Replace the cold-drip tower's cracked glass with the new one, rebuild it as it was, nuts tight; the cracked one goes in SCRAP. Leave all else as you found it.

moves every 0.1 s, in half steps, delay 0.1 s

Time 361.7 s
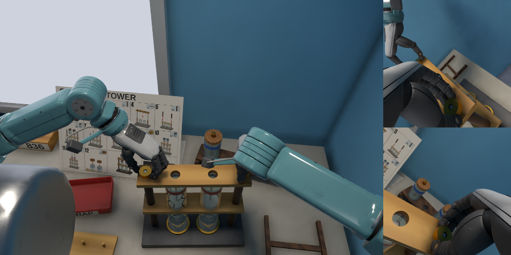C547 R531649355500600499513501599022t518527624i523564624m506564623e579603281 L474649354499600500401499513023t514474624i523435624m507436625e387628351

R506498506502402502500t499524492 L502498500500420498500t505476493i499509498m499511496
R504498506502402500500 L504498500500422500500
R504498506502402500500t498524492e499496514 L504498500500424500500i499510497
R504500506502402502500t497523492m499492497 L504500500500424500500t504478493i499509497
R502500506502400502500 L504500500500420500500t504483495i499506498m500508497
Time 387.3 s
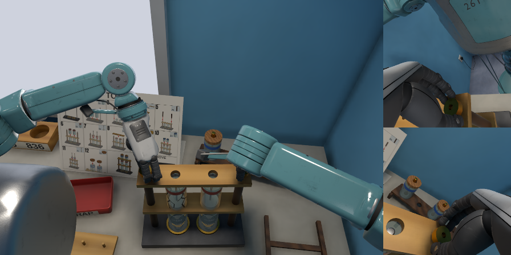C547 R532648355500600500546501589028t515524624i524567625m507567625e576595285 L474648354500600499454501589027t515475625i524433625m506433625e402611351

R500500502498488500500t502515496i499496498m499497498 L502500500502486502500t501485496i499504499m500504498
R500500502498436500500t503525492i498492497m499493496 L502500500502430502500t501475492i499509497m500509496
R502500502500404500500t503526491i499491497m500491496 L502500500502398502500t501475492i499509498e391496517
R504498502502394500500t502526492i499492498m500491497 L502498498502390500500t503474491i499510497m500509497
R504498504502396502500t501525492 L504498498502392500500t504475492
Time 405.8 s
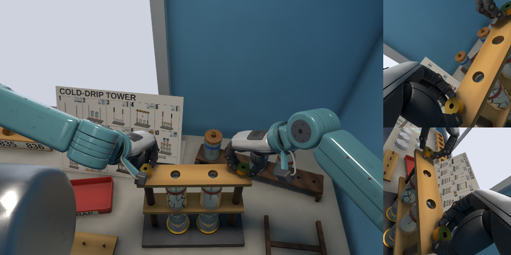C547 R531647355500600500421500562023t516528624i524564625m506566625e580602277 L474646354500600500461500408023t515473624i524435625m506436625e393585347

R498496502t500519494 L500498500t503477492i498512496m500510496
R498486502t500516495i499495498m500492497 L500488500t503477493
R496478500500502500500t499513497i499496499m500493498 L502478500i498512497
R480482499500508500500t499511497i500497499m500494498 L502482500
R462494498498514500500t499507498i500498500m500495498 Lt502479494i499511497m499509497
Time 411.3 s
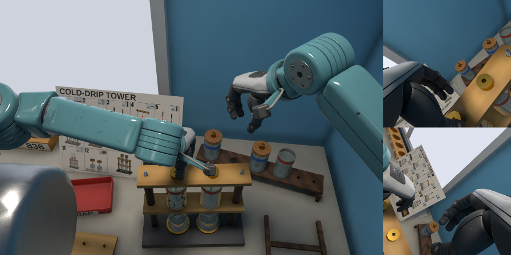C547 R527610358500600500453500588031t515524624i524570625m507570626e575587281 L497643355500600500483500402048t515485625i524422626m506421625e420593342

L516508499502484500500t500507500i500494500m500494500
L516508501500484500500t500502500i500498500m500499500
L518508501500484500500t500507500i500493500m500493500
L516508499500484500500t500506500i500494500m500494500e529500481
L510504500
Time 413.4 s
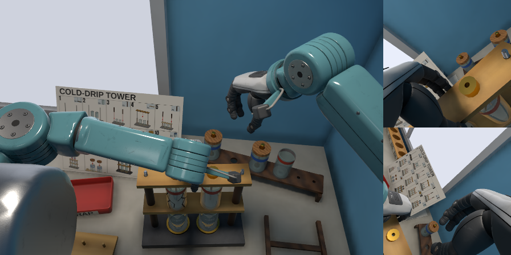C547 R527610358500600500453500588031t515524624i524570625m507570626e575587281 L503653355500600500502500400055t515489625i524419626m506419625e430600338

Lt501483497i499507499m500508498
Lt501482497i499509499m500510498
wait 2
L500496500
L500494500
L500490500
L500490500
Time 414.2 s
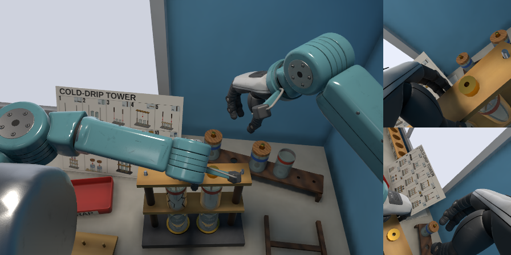C547 R527610358500600500453500588031t515524624i524570625m507570626e575587281 L503653355500600500502500400053t515487624i524419625m507419625e430599338

L500492500
hold
hold
hold
L498494498
L498490498
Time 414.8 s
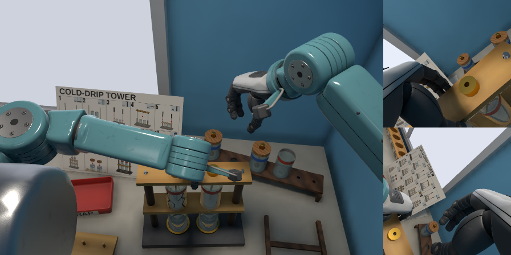C547 R527610358500600500453500588031t515524624i524570625m507570626e575587281 L503651355500600500502500400053t515487624i524419625m507419625e430599338

L500486500
L500486500
L500490500
hold
L500498500
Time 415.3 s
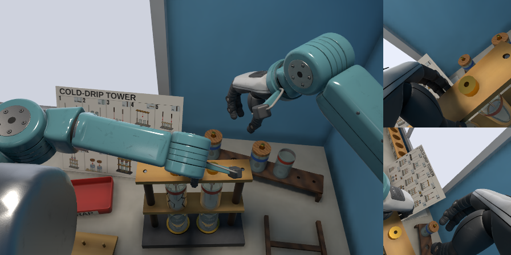C547 R527610358500600500453500588031t515524624i524570625m507570626e575587281 L502649355500600500502500400053t515487624i524419625m507419625e430598338

hold
hold
L500494500
L502488500500502500500
L502482500
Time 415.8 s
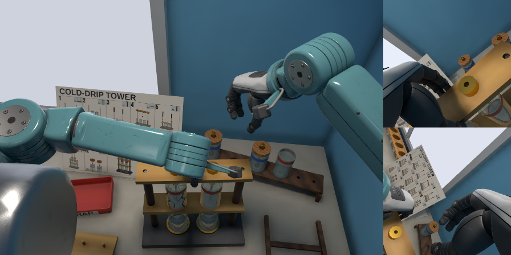C547 R527610358500600500453500588031t515524624i524570625m507570626e575587281 L502649355500600500502500400053t515487624i524419625m507419625e430598338

L500480500
hold
L498494500
hold
hold
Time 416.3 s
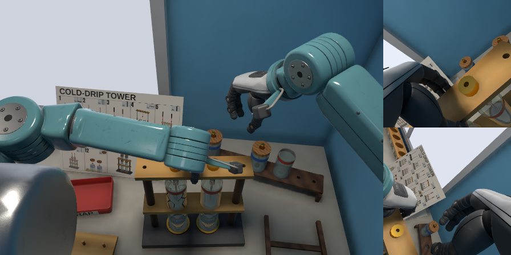C547 R527610358500600500453500588031t515524624i524570625m507570626e575587281 L503645355500600500501500400053t515487624i524419625m507419625e430596337

L486482509500498500500
L469466517500496500500
L447460530500494500500
L434462541500492500500e443472525
L426462545500490500500e435456519
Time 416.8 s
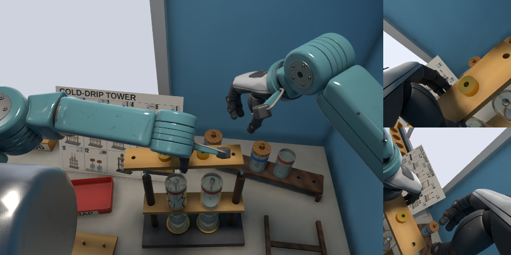C547 R527610358500600500453500588031t515524624i524570625m507570626e575587281 L495639360500600500504500400053t515487624i524419625m507419625e424593340

R498504500t500501500i500499500m500499500 L426462545500490500500e435458515
R482520497500494500500t501505499m500497499 L426462543500490500500e435472515
R462540496500488500500t500502500m500498500 L426464545500490500500e435478513
R446558494500484500500t500504499i500499500m500497499 L424464545500490500500
R438566493500482500500t501510498i499495499m499495498 L424462545500490502500
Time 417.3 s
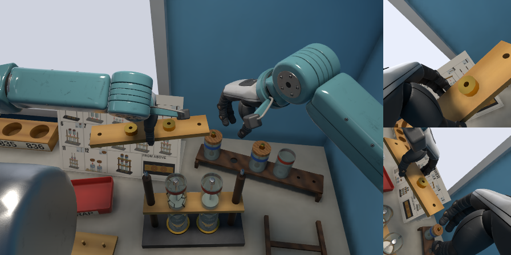C547 R522615358500600500448500585026t515527624i524569625m507567625e576588281 L475629372501600500514500401053t515487624i524419625m507419625e406585345

R434570493500480500500t500499500i500500501m499500500 L426462545500492502500
R434572493500480502500t500504500i500498500m500498500 L426462545500492500500
R434572493500480502500t499496501i501500500m500501501 L426464545500490500500
R434570493500480500500t500502500i500498499m500499500e486500537 L426464543500490500500
R436570493500480500500t501509498i499494499m500495499e482498541 L426462543500490502500
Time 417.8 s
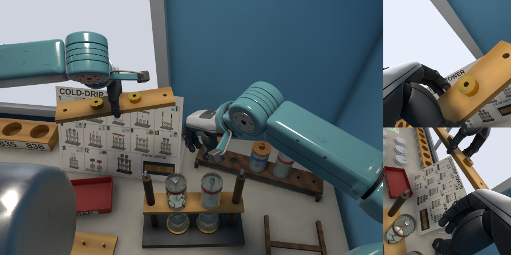C547 R503636356500600500432500573020t515530624i524566625m506565625e573590290 L453619385500600500523500403053t515487624i524419625m507419625e387582346

R440566493500482500500t500498500i500500501m500501500 L426462545500490502500
R450554494500486502500t500504499i500499500m500498499 L428464545500492500500e454488490
R462540496500488502500t499495502i501501501m500501501 L430466541500492500500e459488490
R480522497t500503500i500497500m500498500 L440470535500492500500
Rt501512496i499493498m500494498 L455476526500494500500
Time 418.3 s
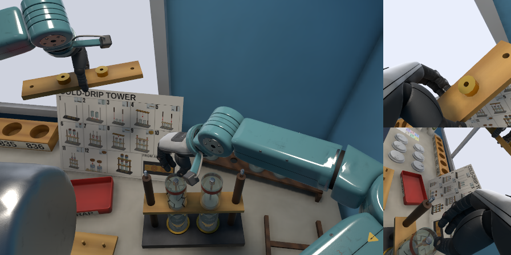C547 R491649355500600500423500564016t515533624i524564625m506563625e570591299 L436611395500600500530500405053t515487624i524419625m507419625e378579344

Rt500498501i500499500m500500501 L477486515
hold
R500500500i501504501 L500498500
hold
R500504500i500501500m500501500
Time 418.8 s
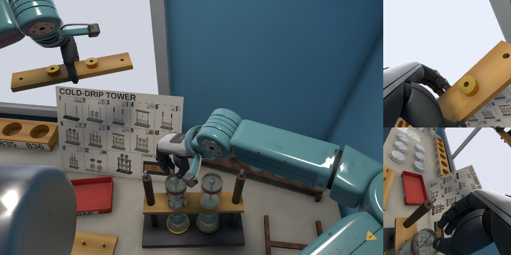C547 R491649355500600500423500564016t515531625i524563625m506563626e569592299 L431609398500600500531500405053t515487624i524419625m507419625e375579344

R502522500 L500498500
R502542500
R502548500 Lt501483498i500508500m499511498
R502540500t500505499i500498500m500497499
R500522498500498500500t500507500i500495500m500494500
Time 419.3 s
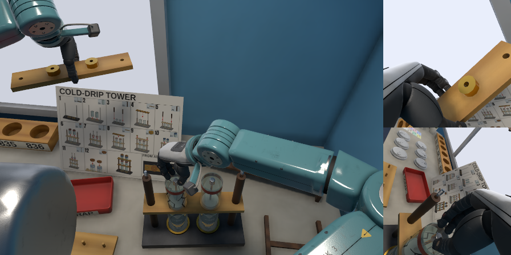C547 R491658355500600500423500564017t515531625i524563625m506563625e570596301 L431609398500600500531500405053t515487624i524419626m506419625e375579344

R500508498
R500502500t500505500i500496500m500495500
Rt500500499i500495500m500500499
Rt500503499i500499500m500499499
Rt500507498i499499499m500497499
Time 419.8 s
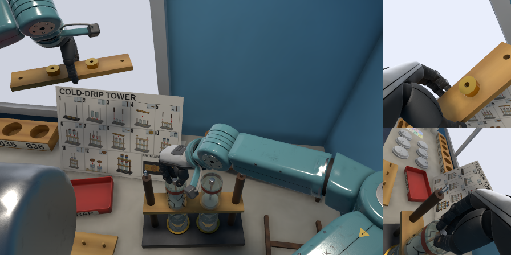C547 R491659355500600500423500564008t515535625i524557626m506559625e570596301 L431609398500600500531500405053t515487624i524419626m506419625e375579344

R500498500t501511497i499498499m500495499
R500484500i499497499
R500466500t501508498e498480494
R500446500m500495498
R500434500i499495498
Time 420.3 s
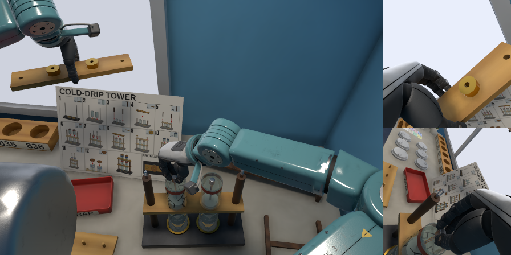C547 R491654355500600500423500564006t515538624i524559626m506557626e569594300 L431609398500600500531500405053t515487624i524419626m506419625e375579344

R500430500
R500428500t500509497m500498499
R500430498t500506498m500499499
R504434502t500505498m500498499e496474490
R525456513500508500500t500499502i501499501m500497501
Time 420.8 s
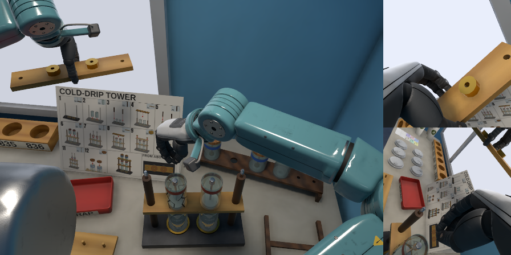C547 R492636355500600500423500564000t516544623i523555624m506554624e569588298 L431609398500600500531500405053t515487624i524419626m506419625e375579344

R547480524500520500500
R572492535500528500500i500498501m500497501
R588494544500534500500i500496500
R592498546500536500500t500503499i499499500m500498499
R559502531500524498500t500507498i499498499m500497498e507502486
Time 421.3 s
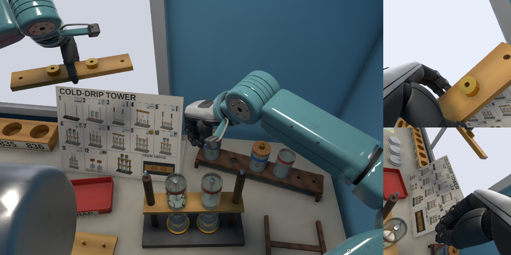C547 R508631363499600500439500579000t516542625i524553626m507552626e572588292 L431609398500600500531500405053t515487624i524419626m506419625e375579344

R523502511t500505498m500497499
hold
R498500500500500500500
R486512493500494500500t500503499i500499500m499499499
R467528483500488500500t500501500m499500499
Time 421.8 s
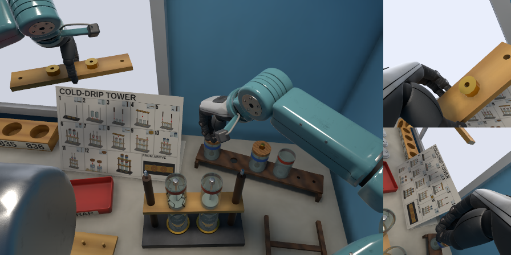C547 R513631366500600500444500583000t516543624i523553625m507551626e573589290 L431609398500600500531500405053t515487624i524419626m506419625e375579344

R451540474500482500500t499493500i500505500m500507500
R441546469500478500500t499495500i500502500m500503500
R436550467500476500500t500493500i500505500m500506500
R439550469500476500500t500497500i500502500m500501500
R447544472500480500500t500494500i500505500m500506500e489504525
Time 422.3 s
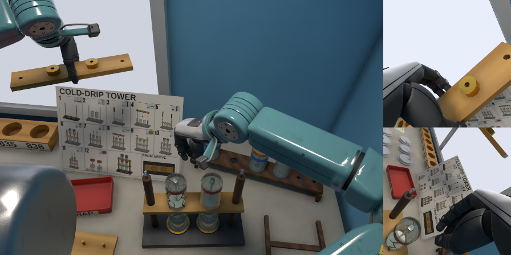C547 R499643358500600500430500572005t515537624i523557625m506557625e572591295 L431609398500600500531500405053t515487624i524419626m506419625e375579344

R457534478500484502500t500494500i500506500m500506500e487496521
R475520485500490502500e492496510
Rm500503500e500502502
R500502500
hold
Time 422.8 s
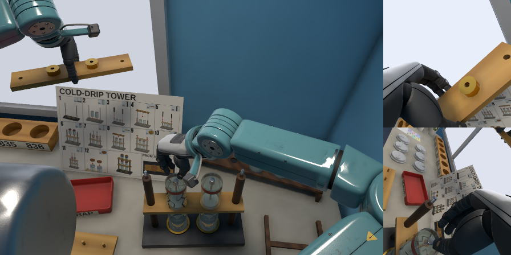C547 R491649354500600500423500564018t515531624i523563625m506563625e569591299 L431609398500600500531500405053t515487624i524419626m506419625e375579344

hold
R500516500
R500538500
R500548500
R500542500t500502500i500499500m500499500
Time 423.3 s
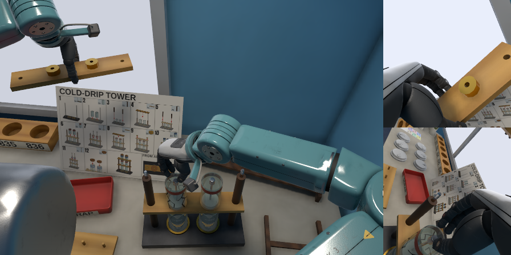C547 R491654355500600500423500564018t515531624i523563625m506563625e569593300 L431609398500600500531500405053t515487624i524419626m506419625e375579344

R500528500t500506500i500495500m500495500
R500512500500498500500
Rt500505500i500495500m500495500
Ri500495500m500495500
Rt500501500i500498500m500499500
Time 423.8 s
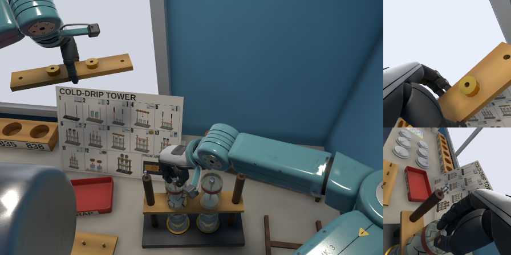C547 R491659355500600500423500564008t515535625i524559626m506558625e569596301 L431609398500600500531500405053t515487624i524419626m506419625e375579344

Rt500505498i500499499m500499499
Rt501510496i499498498m500498498
R500494500t501512496i499496498m500496498
R500486498t501510497
R500472498
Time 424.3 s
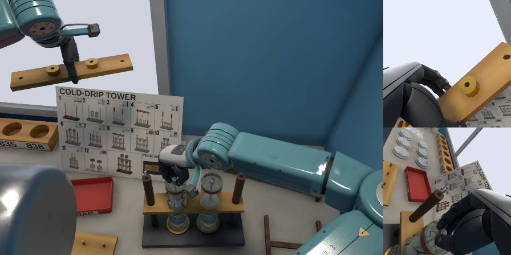C547 R491658355500600500423500564006t515537624i524558625m506558625e569595301 L431609398500600500531500405053t515487624i524419626m506419625e375579344

R500458500
R500444500e498474490
R500434500
R500434500
R500438500
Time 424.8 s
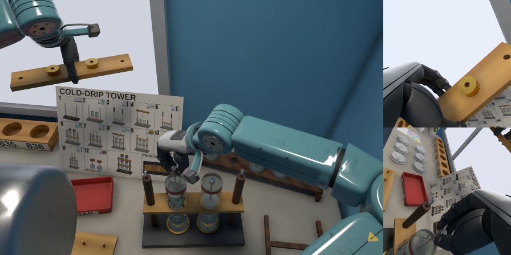C547 R491645355500600500423500564006t515537624i524558625m507558625e569591299 L431609398500600500531500405053t515487624i524419626m506419625e375579344

R500458498
R500482500
R500496500
hold
hold
R500496500
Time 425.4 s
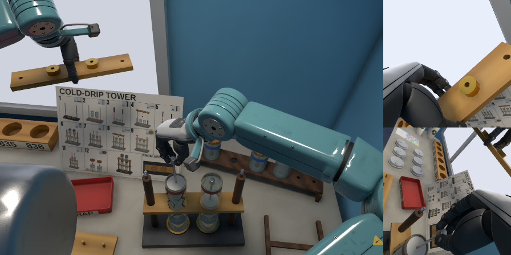C547 R491638355500600500423500564006t515537624i524558625m507558625e569588298 L431609398500600500531500405053t515487624i524419626m506419625e375579344

R500488500
R500478500
R500470500
R516474509500506500500
R541486520500516500500t501508497i499495498m499495497e509498482
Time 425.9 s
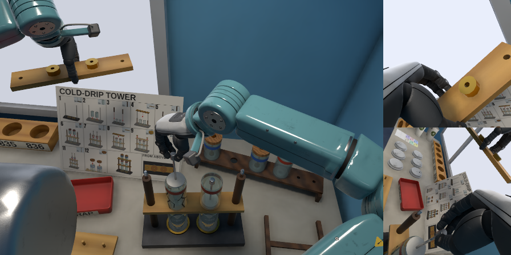C547 R492633355500600500423500564006t515537624i524558625m507558625e569587297 L431609398500600500531500405053t515487624i524419626m506419625e375579344

R568494533500526500500e515502473
R584496542500532500500
R592500546500536498500
R596506548500538498500
R596514550500540500500
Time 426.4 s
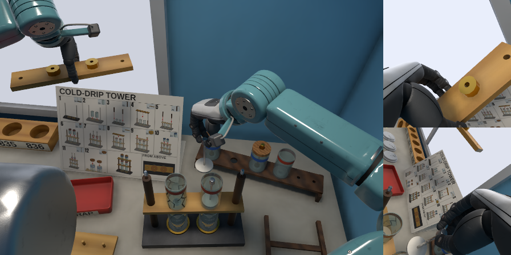C547 R512632365500600500443500582005t515537624i524558625m506557624e572589291 L431609398500600500531500405053t515487624i524419626m506419625e375579344

R598522550500540500500e509510486
R596528548502538498500
R594530548502538498500i499495499m500497499
R594534548500538498500
R596534550500538498500
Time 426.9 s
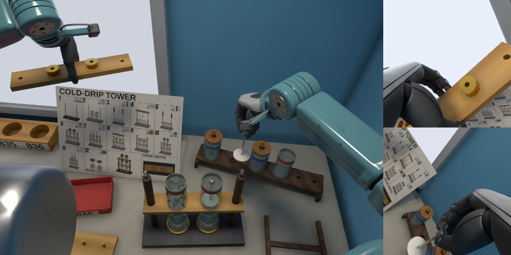C547 R540639379500600499479501598006t515537624i524558625m506557624e574593289 L431609398500600500531500405053t515487624i524419626m506419625e375579344

R594534548502536500500
R592534548502536500500e493504518 Lt500482498i499508499m500510498
R594532548502538498500
R594532550500538498500
R584540544500536500500
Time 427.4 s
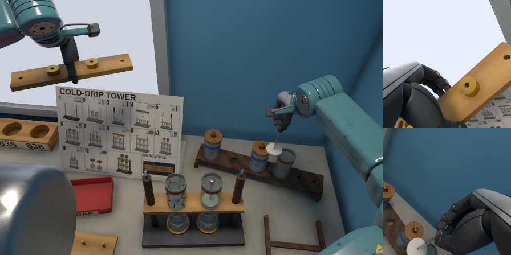C547 R563647390500600500509500600006t515537624i524558625m506557624e573595294 L431609398500600500531500405053t515487624i524419625m506420625e375579344

R572546539502530500500
R547546526502520498500
R523542513
R504528506
R500512502
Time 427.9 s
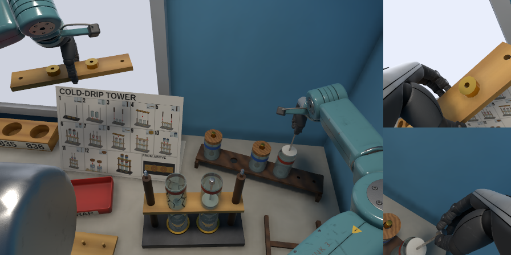C547 R576659397500600500528500596006t515537624i524558625m506557624e570600302 L431609398500600500531500405053t515487624i524419625m506420625e375579344

hold
hold
R500508504
R500514508
R498516506
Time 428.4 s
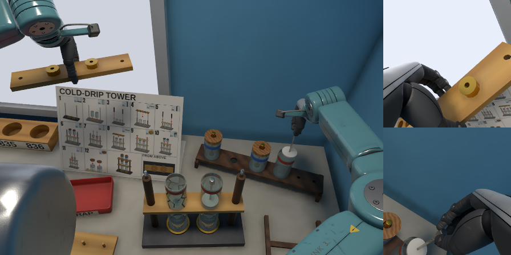C547 R576661398500600500528500596006t515537624i524558625m506557624e569601303 L431609398500600500531500405053t515487624i524419625m506420625e375579344

R500512502t500508498i499494498
R500512498e498496504
R500514498
R498516500
R500518500
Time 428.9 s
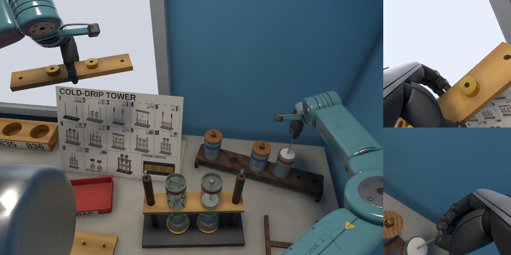C547 R576664399500600500528500596006t515537624i524558625m506557624e569601304 L431609398500600500531500405053t515487624i524419625m506420625e375579344

hold
hold
hold
R500522498
R500544498
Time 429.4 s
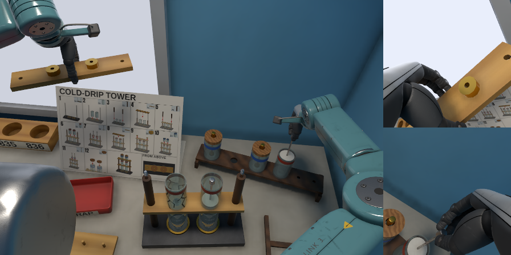C547 R576666399500600500528500596006t515537624i524558625m506557624e569602304 L431609398500600500531500405053t515487624i524419625m506420625e375579344

R500554498
R500552500
R500552500
R500552500
R500546500
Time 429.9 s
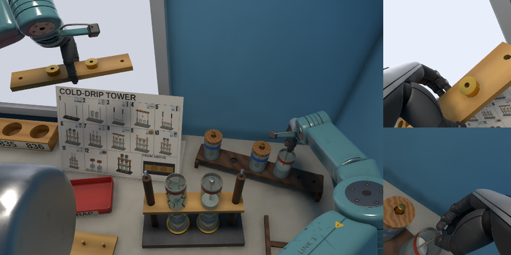C547 R576680398500600500528500596006t515537624i524558625m506557624e568608306 L431609398500600500531500405053t515487624i524419625m506420625e375579344

R500536500t501506498i499495498m500498499
R500518500500502500500t500502500i500498500m500499500
R498502500500504500500t500499500i500501500m500501500
R494476498t500499500i500502500m500502500
R488450495t500501500i499500500m500499500
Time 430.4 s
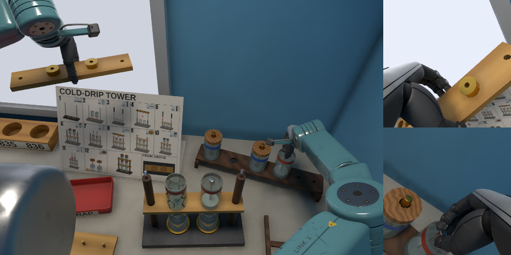C547 R576686398500600500529500596008t514535624i524558625m506558625e567612308 L431609398500600500531500405053t515487624i524419625m506420625e375579344

R469438481500504500500t500501500i499500500m500500499 Lt502481497
R447440470500506500500t500498500i500502500m500502500
R428448463500508500500t501491499i500509499m500510500
R418456458500508500500t501496500i501504500m500505501
R414460456498510502500t501493500i500506500m500506501
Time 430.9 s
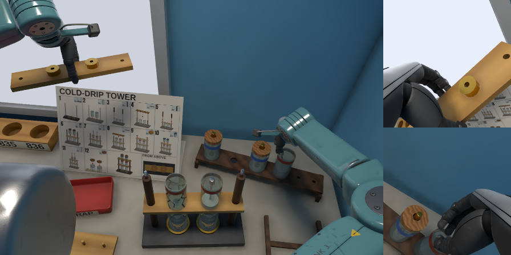C547 R563671392501600500534499594018t515531624i524564625m506564625e571603301 L431609398500600500531500405053t516487624i524419625m506419625e375579344

R414460456498510502500t500497500i500502500m501503500
R414460456498508500500t500492500i500508500m501508500
R414460456500508500500t500498500i500502500m501502500
R414460456500508500500t500494500i500506500m500506500e488472509
R414460456498510502500t500497500i500502500m500502500e481464517
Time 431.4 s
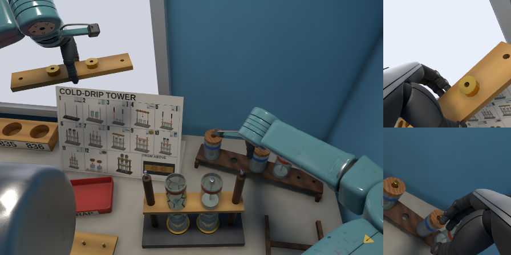C547 R541661380501600501542499591031t515524624i524570625m507570625e572598298 L431609398500600500532500405053t516487624i524419625m506419625e375579344

R414466456498510502500t500492500i500507500m500508500
R414472456498508500500t500497500i500502500m500502500
R414482456498508500500t500493500i500506500m500506500
R414488456498508500500t500498500i500502500m500501500
R414494456498510500500t500493500i500507500m500507500e452474546
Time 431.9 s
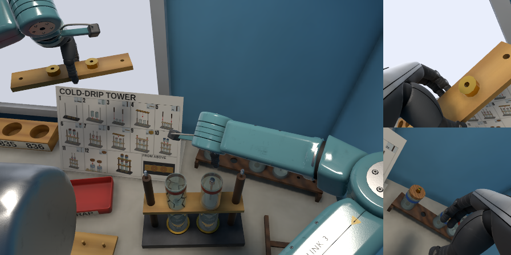C547 R518653368500600500549500587046t515517624i524577625m507578625e566590304 L431609398500600500531500405053t516487624i524419625m506419625e375579344

R414496456500510500500t500498500i500502500m500501500e444472549 Lt500482497
R416498458500508502500t500493500i500507500m500506500e438474547
R420498460498508502500t500498500i500502500m500501500
R436500467498506500500t500493500i500507500m500507500
R453500476500504500500t500494500i500506500m500507500
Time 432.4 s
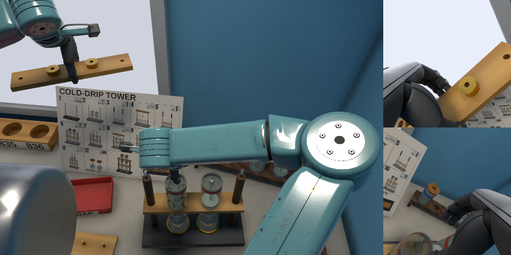C547 R496652357500600500556500583057t515511624i524583625m507583625e551584316 L431609398500600500531500405053t515487624i524419625m506419625e375579344

R475500487
hold
hold
hold
hold
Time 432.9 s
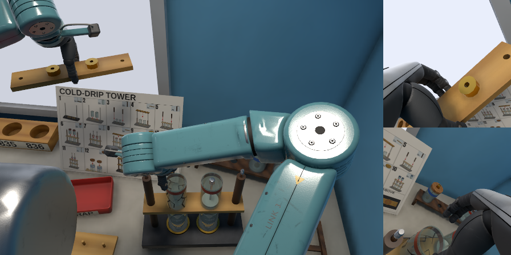C547 R492652355500600500557500582069t514505624i524589625m507590625e545583320 L431609398500600500531500405053t515487624i524419625m506419625e375579344

Re506516504
R500500500e510536510
Re513546511
Re510542510
hold
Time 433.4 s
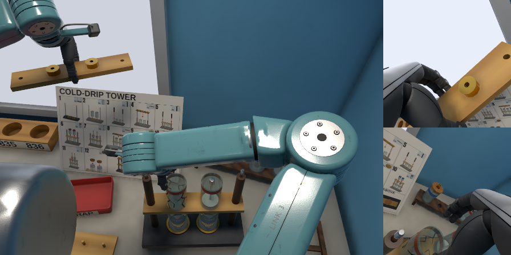C547 R492652355500600500557500582069t514505624i524589625m507590625e547588322 L431609398500600500531500405053t515487624i524419625m506419625e375579344

hold
hold
hold
hold
R500518500
R502534500t501501500i500498500m500498500
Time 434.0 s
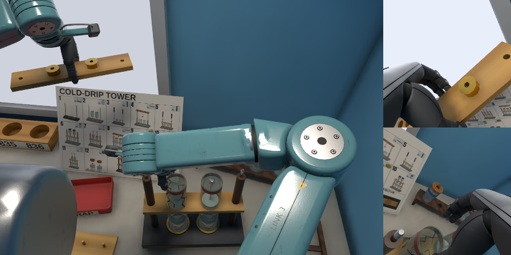C547 R492654355500600500557500582069t514505624i524589625m507590625e548592322 L431609398500600500531500405053t515487624i524419625m506419625e375579344

R502546500t501506500
R502546500t500503500
R500538498t500507500i500493500m500493500
R500528498t500511500i500488500m500488500
R500516500t500511500i500488500m500488500
